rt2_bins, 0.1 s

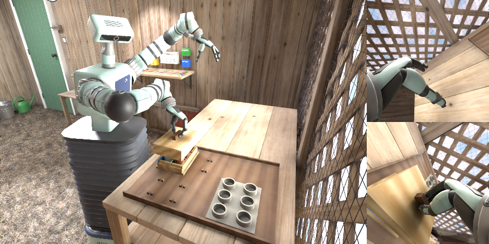R 442 -220 140, -9 -34 -94, 96 -27 0, 12, tips 12 25 104, 18 50 105, 3 49 106. L 544 110 387, 0 0 -100, -100 0 0, 81, tips 13 10 103, 18 -89 104, 3 -90 105. Base. Camera 580 -972 550, -14 90 -42, 99 14 -2

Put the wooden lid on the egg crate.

0 129 128 123 129 128 129 255 128 128 128 128 128 128 128 128 128 128 128 128 128 128 128 0 128 128 128 128 128 128 128 128 128 128 128 128
